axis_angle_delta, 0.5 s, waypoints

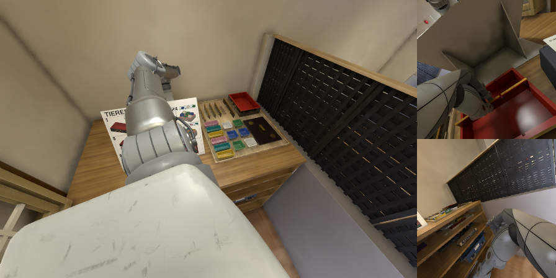R 138 -166 -7, 0 85 -52, 99 8 14, 104, tips 9 -10 133, 25 112 135, 6 113 135, -11 113 131. L 167 816 73, -2 0 -100, 10 100 0, 0, tips 17 -43 134, 26 -57 136, 6 -58 135, -11 -47 60. Base. Head 64 48. Camera 84 74 633, 29 60 -75, 90 -43 0

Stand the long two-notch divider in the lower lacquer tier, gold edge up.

right position: 0.0 0.0 0.0; rotation: 0.76 0.65 0.04 0.1; thumb: 0.0 0.0 0.0; index: 0.0 0.0 0.0; middle: 0.0 0.0 0.0; ring: 0.0 0.0 0.0
left position: 0.0 0.1 -1.0; thumb: -0.5 -2.0 -0.8; index: -0.3 1.1 -0.5; middle: 0.0 0.8 -0.4; ring: 0.0 0.0 0.0
base: 0.0 0.0 0.0
